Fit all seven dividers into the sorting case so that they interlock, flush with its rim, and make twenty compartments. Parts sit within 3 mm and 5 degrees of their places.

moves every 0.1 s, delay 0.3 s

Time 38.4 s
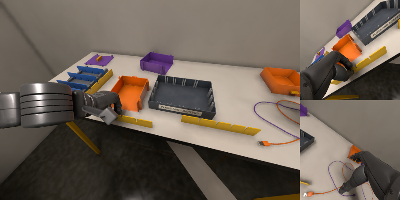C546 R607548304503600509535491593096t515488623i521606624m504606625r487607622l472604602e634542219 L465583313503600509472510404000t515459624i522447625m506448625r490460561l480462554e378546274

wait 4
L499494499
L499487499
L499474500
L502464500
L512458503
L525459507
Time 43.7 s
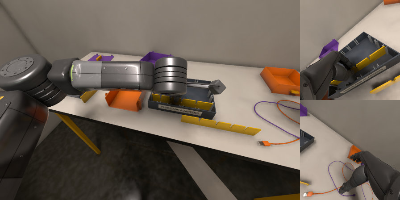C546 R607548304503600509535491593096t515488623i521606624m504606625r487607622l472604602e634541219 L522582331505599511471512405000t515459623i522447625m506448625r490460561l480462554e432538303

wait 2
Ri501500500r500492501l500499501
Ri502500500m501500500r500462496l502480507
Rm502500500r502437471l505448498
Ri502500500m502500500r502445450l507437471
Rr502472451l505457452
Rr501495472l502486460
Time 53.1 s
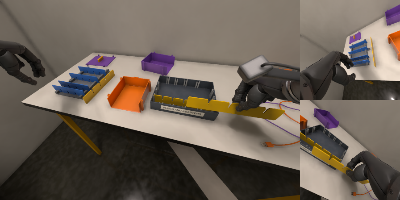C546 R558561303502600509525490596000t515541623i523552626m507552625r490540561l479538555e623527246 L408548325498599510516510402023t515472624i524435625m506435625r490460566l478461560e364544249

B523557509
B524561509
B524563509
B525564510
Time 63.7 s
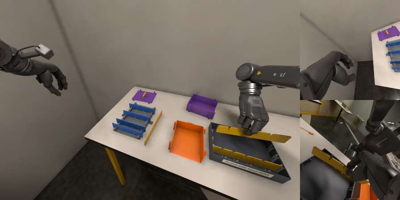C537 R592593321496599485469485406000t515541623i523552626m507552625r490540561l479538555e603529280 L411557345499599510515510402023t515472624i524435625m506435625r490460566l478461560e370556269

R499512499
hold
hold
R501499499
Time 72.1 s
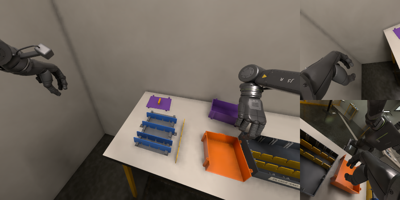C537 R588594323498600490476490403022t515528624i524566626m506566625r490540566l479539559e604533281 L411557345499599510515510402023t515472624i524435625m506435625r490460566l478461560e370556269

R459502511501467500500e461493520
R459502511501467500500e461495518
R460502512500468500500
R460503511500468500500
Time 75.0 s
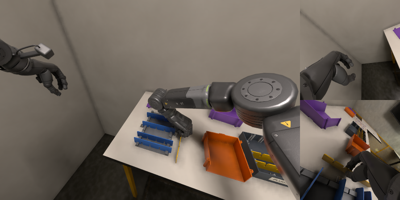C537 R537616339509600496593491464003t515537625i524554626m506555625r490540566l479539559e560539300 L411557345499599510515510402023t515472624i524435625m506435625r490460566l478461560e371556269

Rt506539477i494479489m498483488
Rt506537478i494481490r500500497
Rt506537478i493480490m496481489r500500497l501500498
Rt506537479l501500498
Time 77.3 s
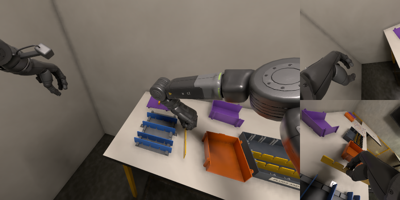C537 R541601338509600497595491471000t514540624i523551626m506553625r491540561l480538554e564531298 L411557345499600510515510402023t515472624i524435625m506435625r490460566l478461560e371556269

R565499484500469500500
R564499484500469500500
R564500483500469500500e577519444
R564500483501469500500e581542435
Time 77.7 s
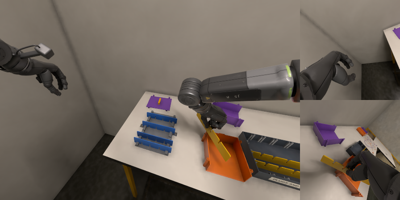C537 R564596333509600501599491508000t514540624i523551626m506553625r491540561l480538554e586519286 L411557345499599510515510402023t515472624i524435625m506435625r490460566l478461560e371556269

R566500483501469500500e574550423
R567499483501469499500
R565499484501469499500e544555411
R565499484501469500500e529560414
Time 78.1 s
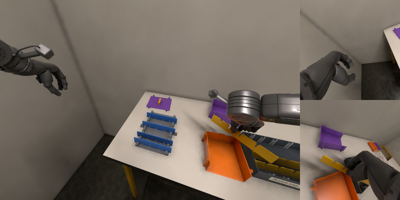C537 R589597327507600505587491549000t514540624i523551626m506553625r491540561l480538554e617526265 L411557345499599510515510402023t515472624i524435625m506435625r490460566l478461560e371556269

R565501483500470500500
R557506485501474499500
R544512489501479499500
R524517494500488499500
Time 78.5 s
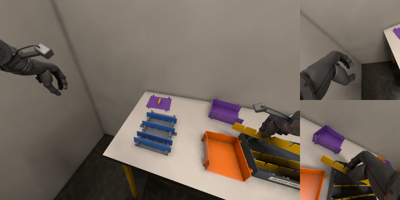C537 R618597321503600508555491583000t514540624i523551626m506553625r491540561l480538554e636552224 L411557345499599510515510402023t515472624i524435625m506435625r490460566l478461560e370556270

R509517498
R500512500
R499504500
hold
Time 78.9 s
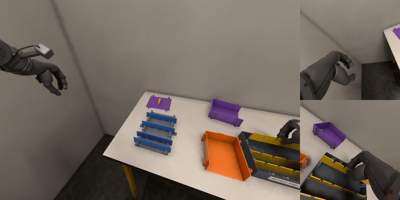C537 R629603318502600509537490592000t514540624i523551626m506553625r491540561l480538554e636560213 L411557345499599510515510402023t515472624i524435625m506435625r490460566l478461560e370556270

hold
hold
hold
hold
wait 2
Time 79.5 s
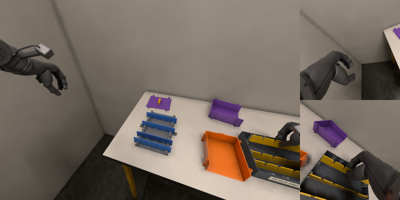C537 R629604318503600509538490592000t514540624i523551626m506553625r491540561l480538554e636560213 L411557345499599510515510402023t515472624i524435625m506435625r490460566l478461560e370556270

hold
hold
R499499500
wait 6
R499501500
R499502501501500500500
R499504500
R499505500
R499506499
R499507500
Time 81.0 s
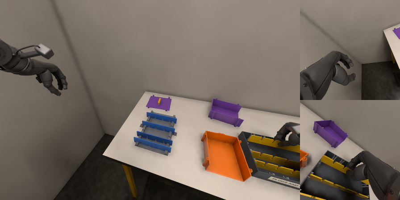C537 R629605318503599510538490592000t514540624i523551626m506553625r491540561l480538554e636560213 L411557345499599510515510402023t515472624i524435625m506435625r490460566l478461560e370556270

R500505500
hold
hold
hold
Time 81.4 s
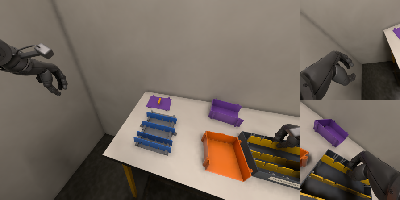C537 R629608318502599510538490592000t514540624i523551626m506553625r491540561l480538554e636560213 L411557345499599510515510402023t515472624i524435625m506435625r490460566l478461560e370556270

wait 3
R499495500
R499490500
R499488500
R500490500
R500494500
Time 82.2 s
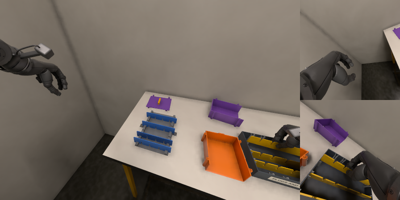C537 R629607318502599510538490592000t514540624i523551626m506553625r491540561l480538554e636560213 L411557345499599510515510402023t515472624i524435625m506435625r490460566l478461560e370556270

hold
hold
hold
hold
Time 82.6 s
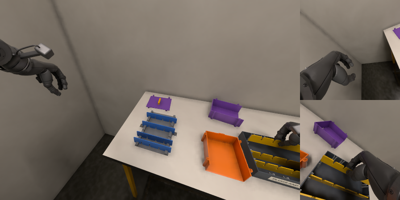C537 R629604318502599510538490592000t514540624i523551626m506553625r491540561l480538554e636560213 L411557345499599510515510402023t515472624i524435625m506435625r490460566l478461560e370556270

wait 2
R500500499500500499500
R500501499500500498500
R500502499
hold
R500502500
R500504500
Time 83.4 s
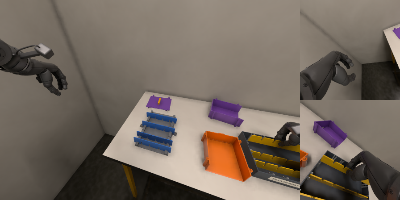C537 R629604318504599510537489592000t514540624i523551626m506553625r491540561l480538554e636560213 L411557345499599510515510402023t515472624i524435625m506435625r490460566l478461560e370556270

R500507499
R500507499
hold
R500501500
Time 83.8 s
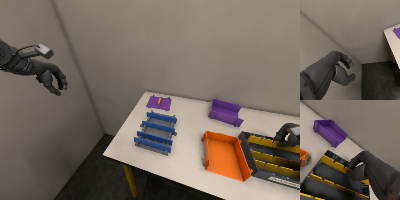C537 R629606318504599510537489592000t514540624i523551626m506553625r491540561l480538554e636560213 L411557345499599510515510402023t515472624i524435625m506435625r490460566l478461560e370556270

hold
hold
R499499500
hold
hold
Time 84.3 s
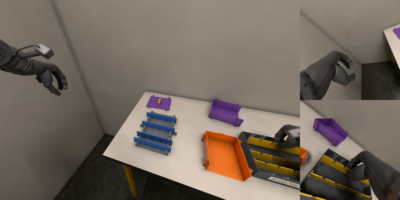C537 R629608318504599510538489592000t514540624i523551626m506553625r491540561l480538554e636560213 L411557345499599510515510402023t515472624i524435625m506435625r490460566l478461560e370556270

R499505500
R499511500
R500515500
R500514500
R500512499
R499508500
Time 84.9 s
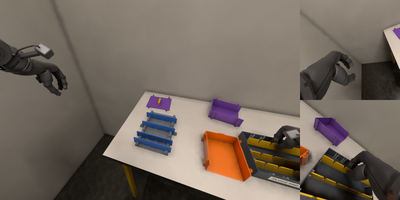C537 R629610318504599510538489592000t514540624i523551626m506553625r491540561l480538554e636560214 L411557345499599510515510402023t515472624i524435625m506435625r490460566l478461560e370556270

R500504500
hold
hold
Rt505529486i496485493m499486492l500499500
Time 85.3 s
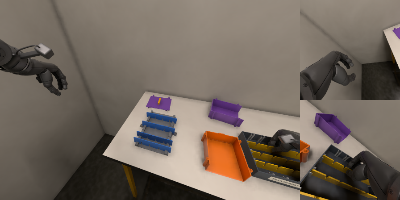C537 R629615318504599510537489592000t514540624i523551626m506553625r491540561l480538554e636560214 L411557345499599510515510402023t515472624i524435625m506435625r490460566l478461560e370556270

Rt501510497i499495498m500495498l499500500
Rt500499500i500501500m499500500l500501500
Rt499499500m497501500l501501500
Rt500499500i500502500m499502500l501500500
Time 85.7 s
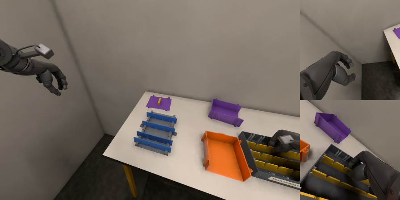C537 R629615318504599510538489592000t514540624i524551626m508552625r491540561l479538554e636560214 L411557345499599510515510402023t515472624i524435625m506435625r490460566l478461560e370556270

Rt500499500i500502500m500503500
Rt500495500i500507500m500506500r500500501l500500501
Rt501488499i500513500m500510499r500500502l500500502
Rt501490500i500511500m500509500r500501503
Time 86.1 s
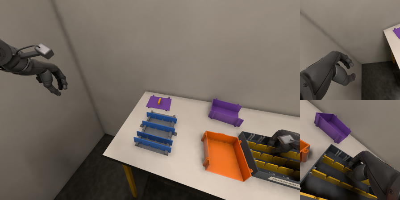C537 R629615318504599510537489592002t514537625i524553626m506555626r491540561l479538554e636560214 L411557345499599510515510402023t515472624i524435625m506435625r490460566l478461560e370556270

Rt501495500r499501503l500500502
Rr500500502l500500502
Rr500500502
Rl500500501
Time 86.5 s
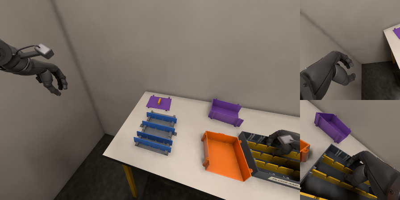C537 R629615318504599510537489592022t515527624i524565626m506564625r491540563l479538556e636560214 L411557345499599510515510402023t515472624i524435625m506435625r490460566l478461560e370556270

Rr500500501l500500501
R499496500l500501501
R499486500
R498473500499500500500l500501501
R492460503
R482455507
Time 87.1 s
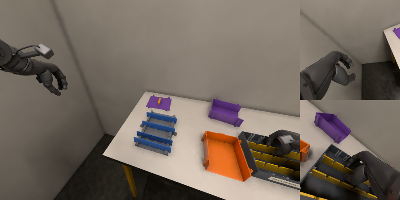C537 R629615318504599510537489592023t515528624i524566626m506566625r490540566l479539559e636560214 L411557345499599510515510402023t515472624i524435625m506435625r490460566l478461560e370556270

R466466515
R453483520499499500500
R446495524
R445498524500499500500
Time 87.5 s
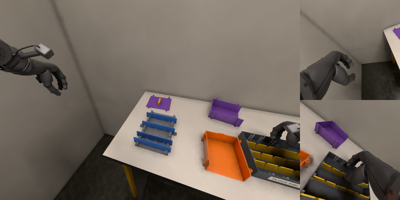C537 R624600320504599510538490592023t515528624i524566626m506566625r490540566l478539560e636556219 L411557345499599510515510402023t515472624i524435625m506435625r490460566l478461560e370556270

R445499524
R444499523500499500500
R444499523500498500500
R445499523e477482553
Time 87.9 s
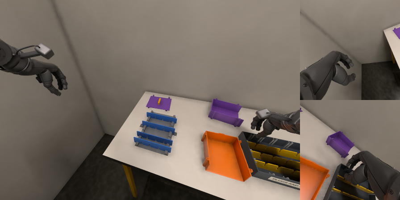C537 R603597329504600509536490593023t515528624i524566626m506566625r490540566l478539560e634547237 L411557345499599510515510402023t515472624i524435625m506435625r490460566l478461560e370556269

R445499523e473482552
R445499523e469484551
R445499523500499500500e465487549
R446499523e462492547
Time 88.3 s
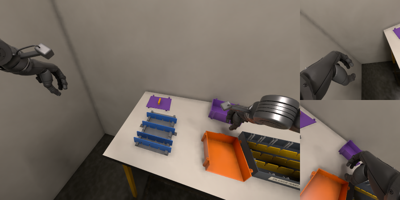C537 R584597337504600509535490593023t515528624i524566626m506566625r490540566l478539560e629542253 L411557345499599510515510402023t515472624i524435625m506435625r490460566l478461560e370556269

R445498523501498501500e459493543
R446499522
R445499523
R446499523500499500500
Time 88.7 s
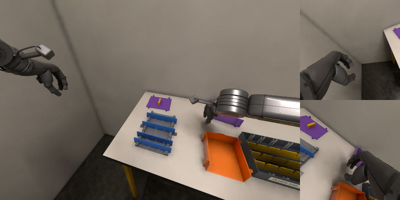C537 R559598348504600508534491594023t515528624i524566626m506566625r490540566l478539560e611536277 L411557345499599510516510402023t515472624i524435625m506435625r490460566l478461560e370556269

R446499522
R446499522501499500500
R446499522501499500500
R448502522
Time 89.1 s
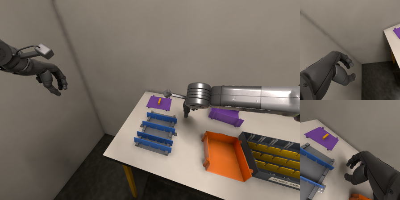C537 R540598356504600508533491594023t515528624i524566626m506566625r490540566l478539560e597536288 L411557345499599510516510402023t515472624i524435625m506435625r490460566l478461560e371556269

R458509518501499501500
R470518512
R486520506501499500500
R496518501
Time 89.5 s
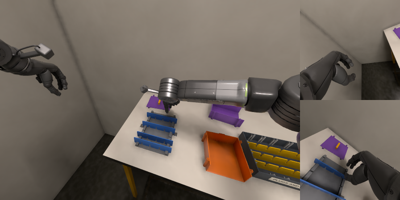C537 R519598365504600508532491594023t515528624i524566626m506566625r490540566l478539560e577538297 L411557345499599510516510402023t515472624i524435625m506435625r490460566l478461560e371556269

R501510499
hold
hold
hold
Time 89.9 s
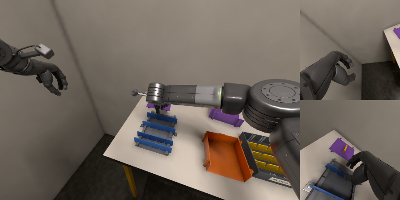C537 R510606369504600509531490595023t515528624i524566626m506566625r490540566l478539560e568543300 L411557345499599510516510402023t515472624i524435625m506435625r490460566l478461560e371556269

hold
hold
R501499499
hold
R502499498
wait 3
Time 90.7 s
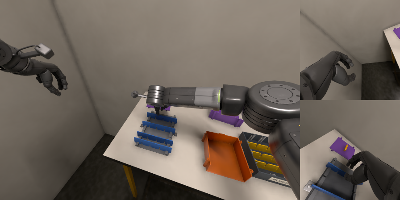C537 R510607369504599509531490595023t515528624i524566626m506566625r490540566l478539560e568543300 L411557345499599510515510402023t515472624i524435625m506435625r490460566l478461560e371556269

R501505499t500503500i500496500m501497500
R501512499500500501500t500505500i500494500m501495500
R501518499t500505500i500494500m500495500
R501518499t500505500i500493500m500494500
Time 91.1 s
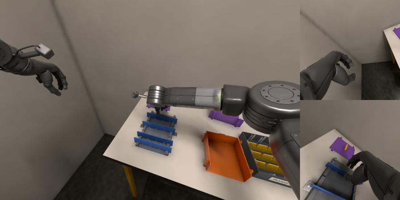C537 R511607368504599509531490595023t515528624i524566626m506566625r490540566l478539560e568543300 L411557345499599510515510402023t515472624i524435625m506435625r490460566l478461560e371556269

R500513499t500505500i500494500m500494500
R500507499t500504500i500493500m500494500
R501503499t500505500i500493500m500494500
Rt500505500m500494500
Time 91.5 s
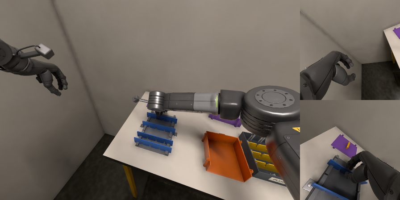C537 R511614368503600509531490595008t515535624i524557626m506558626r490540566l478539560e568547301 L411557345499600510515510402023t515472624i524435625m506435625r490460566l478461560e371556269

Rt500503500
Rt501514494i497491496m499494496r500500499l501500499
Rt503529486i495484493m498488492r500500497l501500497
Rt505539477i494480489m498483488
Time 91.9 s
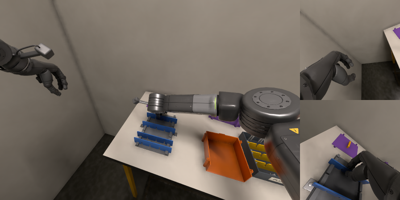C537 R511615369503600509531490595000t515537625i524552626m507552626r490540566l478539560e568548301 L411557345499599510515510402023t515472624i524435625m506435625r490460566l478461560e371556269

Rt506537479r500500497
Ri496479489m501482489r500500497l500500498
Rl500500498
Rl501499498
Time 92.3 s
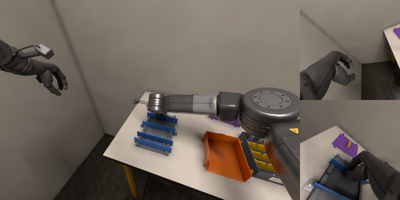C537 R511615368503600509531490595000t514540624i522551626m504552625r491540563l479539557e568548301 L411557345499600510515510402023t515472624i524435625m506435625r490460566l478461560e371556269

hold
hold
hold
hold
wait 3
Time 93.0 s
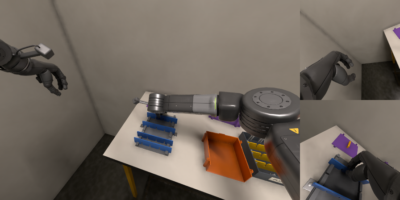C537 R511615368503600509531490595000t515540624i524551626m506552625r491540560l480539554e568548301 L411557345499599510515510402023t515472624i524435625m506435625r490460566l478461560e371556269

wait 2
R501493499
R501485499
R501471499
R504461497500502500500
R518457491500507500500
R535463482500512500500
R550477476500517500500
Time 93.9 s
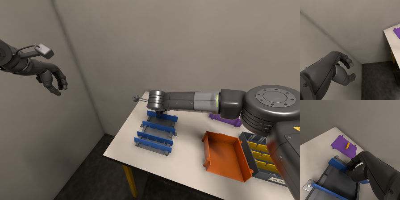C537 R511610368503600509531490595000t515540624i524551626m506552625r491540560l480539554e569545300 L411557345499600510515510402023t515472624i524435625m506435625r490460566l478461560e371556269

R558490472500521500500
R561499471499523500500
R561500471499522500500e536494483
R560500471500522500500e534494482
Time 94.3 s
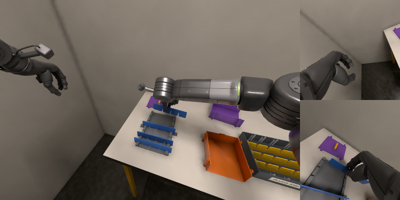C537 R522596363504599509544490589000t515540624i524551626m506552625r491540560l480539554e578536297 L411557345499599510515510402023t515472624i524435625m506435625r490460566l478461560e371556269

R561499470500523499500
R562500470499523499500
R562500470499522500500
R562500470500522500500
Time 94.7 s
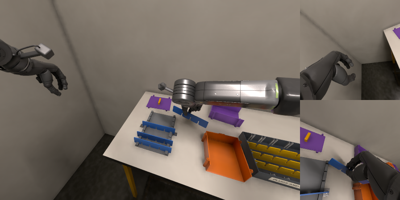C537 R548596351507600507571490569000t515540624i524551626m506552625r491540560l480539554e595534288 L411557345499599510515510402023t515472624i524435625m506435625r490460566l478461560e371556269

R561500470500522500500
R560500471499522499500
R560500471499522499500
R561499471500523499500
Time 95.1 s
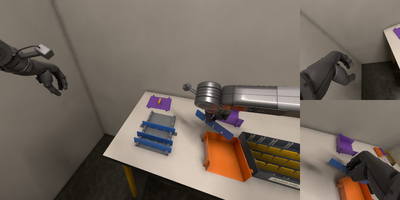C537 R573596339508600505589490545000t515540624i524551626m506552625r491540560l480539554e610535277 L411557345499599510515510402023t515472624i524435625m506435625r490460566l478461560e370556269

R561499471500522500500e526505466
R561499471500522500500
R560499471500522500500
R560499471500522499500
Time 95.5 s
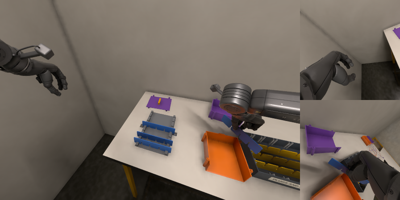C537 R596596328510599502598490516000t515540624i524551626m506552625r491540560l480538554e621537265 L411557345499599510515510402023t515472624i524435625m506435625r490460566l478461560e370556269

R558501472500521499500
R550507475499518499500
R539513480499515500500
R522517489
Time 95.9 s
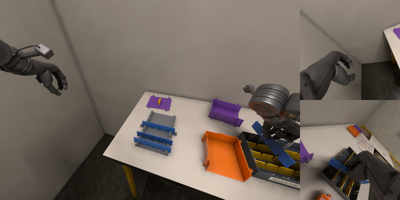C537 R620596317510600499599490486000t515540624i524551626m506552625r491540560l480538554e629541251 L411557345499599510515510402023t515472624i524435625m506435625r490460566l478461560e370556269

R508517496500503499500
R500511499
R499504500
hold
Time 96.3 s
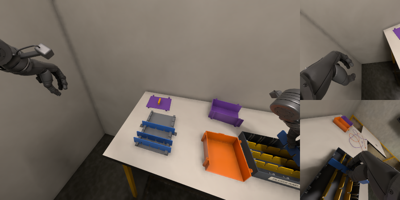C537 R633601311509600497595490470000t515540624i524551626m506552625r491540560l480538554e631545247 L411557345499599510515510402023t515472624i524435625m506435625r490460566l478461560e370556269

hold
hold
hold
hold
hold
